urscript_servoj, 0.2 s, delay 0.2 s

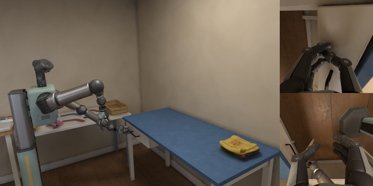R joints 111 30 -114 116 -69 8 -5, 468 -121 971, 4 2 -100, -100 1 -4, 35, tips 0 -27 145, 23 26 147, 0 25 147, -23 25 147. L joints 57 4 -146 16 8 -22 -36, 829 216 725, 92 1 -40, 40 1 92, 0, tips 0 -2 139, 23 4 141, 0 -10 148, -23 5 141. Torso joints 751. Base. Camera 93 -1565 1559, 44 88 -21, 89 -46 -5
servoj([1.9320, 0.5200, -1.9836, 2.0203, -1.2097, 0.1448, -0.0956]) # right
rq_move(185) # right
set_thumb([0.000, -0.027, 0.145]) # right
set_index([0.023, 0.026, 0.147]) # right
set_middle([0.000, 0.025, 0.147]) # right
set_ring([-0.023, 0.025, 0.147]) # right
servoj([0.9938, 0.0634, -2.5448, 0.2871, 0.1443, -0.3924, -0.6313]) # left
rq_move(255) # left
set_thumb([0.000, -0.002, 0.139]) # left
set_index([0.023, 0.004, 0.141]) # left
set_middle([0.000, -0.010, 0.148]) # left
set_ring([-0.023, 0.005, 0.141]) # left
set_torso([0.751])
set_base([0.000, 0.000, 0.0000])

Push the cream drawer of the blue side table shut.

servoj([1.9308, 0.5199, -1.9846, 2.0167, -1.2090, 0.1453, -0.0988]) # right
rq_move(178) # right
set_thumb([0.000, -0.030, 0.145]) # right
set_index([0.023, 0.028, 0.147]) # right
set_middle([0.000, 0.028, 0.147]) # right
set_ring([-0.023, 0.028, 0.147]) # right
servoj([1.0194, 0.0730, -2.5398, 0.3137, 0.1559, -0.4111, -0.6439]) # left
set_thumb([0.000, -0.008, 0.135]) # left
set_index([0.023, 0.005, 0.142]) # left
set_middle([0.000, 0.005, 0.142]) # left
set_ring([-0.023, 0.005, 0.142]) # left
set_base([0.000, 0.000, -0.0004])
